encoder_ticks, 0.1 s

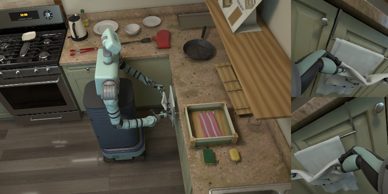R joints 3 11 -18 80 106 -22 -15, 444 -76 701, 23 90 -36, 97 -24 2, 0, tips 13 34 105, 18 41 105, 4 40 106. L joints 6 26 -31 81 -38 13 129, 444 120 701, 24 -90 -36, -97 -25 -1, 0, tips 14 -35 105, 19 -44 106, 5 -40 105. Torso joints 249. Base. Camera 325 -1389 2421, -2 65 -76, 100 -5 -7
2080,2170,1846,2954,3249,1794,1880,0,13,34,105,18,41,105,4,40,106,2121,2349,1695,2965,1613,2192,3514,0,14,-35,105,19,-44,106,5,-40,105,249,0,0,2048

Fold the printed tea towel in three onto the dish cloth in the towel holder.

2080,2151,1864,2918,3267,1771,1855,0,16,61,92,16,23,96,4,30,100,2125,2340,1688,2930,1640,2206,3480,0,16,-62,93,15,-25,97,4,-32,101,273,0,0,2048
